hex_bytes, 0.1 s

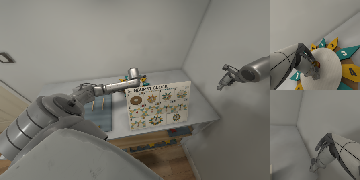R 512 437 423, -11 99 9, 66 0 75, 17, tips 16 28 122, 18 74 124, 7 47 80, -11 44 72. L -16 649 660, 0 100 0, 20 0 -98, 8, tips 17 -35 122, 18 -69 123, 7 -49 68, -11 -47 60. Base. Head 35 48. Camera 1549, 0 75 66, 100 0 0

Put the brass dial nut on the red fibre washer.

8047FF800800800800D6B8008008008008008008008008008008008007FF7FA8027FA803A85FFF800800800800800800800800800800800800800800800800800
